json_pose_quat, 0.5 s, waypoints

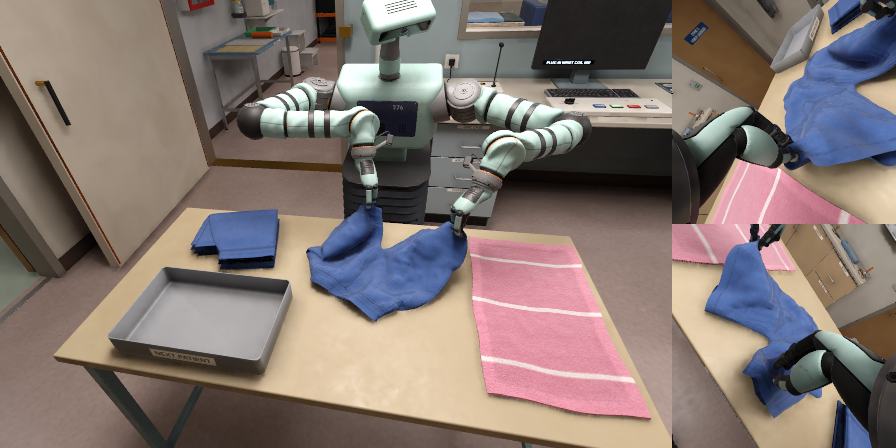R 441 -16 105, -14 -3 -99, 96 25 -14, 12, tips 10 33 103, 18 51 106, 3 63 105. L 561 206 113, 4 -3 -100, -79 62 -5, 0, tips 13 -30 105, 18 -42 106, 3 -42 106. Base. Camera 1270 76 653, -78 -18 -60, -19 98 -5
{"right": {"position": [0.441, -0.016, 0.105], "rotation": [0.044, -0.611, -0.789, 0.056], "gripper": 0.012, "thumb": [0.010, 0.033, 0.103], "index": [0.018, 0.051, 0.106], "middle": [0.003, 0.063, 0.105]}, "left": {"position": [0.561, 0.206, 0.113], "rotation": [0.011, -0.437, 0.899, -0.022], "gripper": 0.000, "thumb": [0.013, -0.030, 0.105], "index": [0.018, -0.042, 0.106], "middle": [0.003, -0.042, 0.106]}, "base": [0.000, 0.000, 0.000]}

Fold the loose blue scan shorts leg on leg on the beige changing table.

{"right": {"position": [0.437, -0.024, 0.089], "rotation": [0.040, -0.607, -0.792, 0.055], "gripper": 0.049, "thumb": [0.013, 0.009, 0.105], "index": [0.018, 0.069, 0.106], "middle": [0.003, 0.070, 0.105]}, "left": {"position": [0.561, 0.206, 0.114], "thumb": [0.020, -0.076, 0.075], "index": [0.014, -0.012, 0.086], "middle": [0.005, -0.027, 0.095]}}
